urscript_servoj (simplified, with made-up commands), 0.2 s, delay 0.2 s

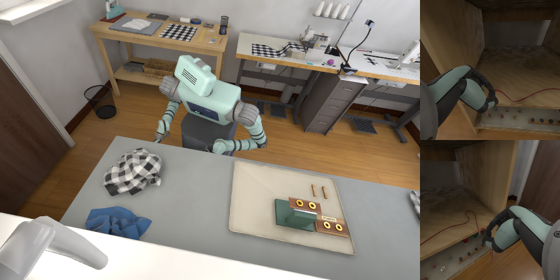R joints -13 16 -12 140 3 -53 92, 405 -203 549, 44 51 -74, 76 -64 1, 0, tips 14 33 91, 16 44 92, 6 38 53. L joints 1 27 -42 139 -18 -77 131, 386 110 549, 43 -52 -74, -77 -64 0, 0, tips 15 -32 91, 16 -43 92, 5 -38 53. Torso joints 31. Base. Camera 935 315 1558, -62 -21 -76, -41 91 9
right: servoj([-0.2272, 0.2812, -0.2025, 2.4506, 0.0522, -0.9324, 1.6064])
right: rq_move(255)
right: set_thumb([0.014, 0.033, 0.091])
right: set_index([0.016, 0.044, 0.092])
right: set_middle([0.006, 0.038, 0.053])
left: servoj([0.0220, 0.4796, -0.7350, 2.4234, -0.3213, -1.3486, 2.2825])
left: rq_move(255)
left: set_thumb([0.015, -0.032, 0.091])
left: set_index([0.016, -0.043, 0.092])
left: set_middle([0.005, -0.038, 0.053])
set_torso([0.031])
set_base([0.000, 0.000, 0.0000])

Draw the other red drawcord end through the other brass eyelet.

right: servoj([-0.2279, 0.2821, -0.2016, 2.4527, 0.0527, -0.9319, 1.6065])
right: set_thumb([0.017, 0.043, 0.086])
right: set_index([0.018, 0.035, 0.086])
right: set_middle([0.006, 0.037, 0.053])
left: servoj([0.0220, 0.4793, -0.7354, 2.4238, -0.3238, -1.3485, 2.2830])
left: set_thumb([0.016, -0.042, 0.085])
left: set_index([0.018, -0.035, 0.086])
set_base([-0.028, -0.006, 0.0318])
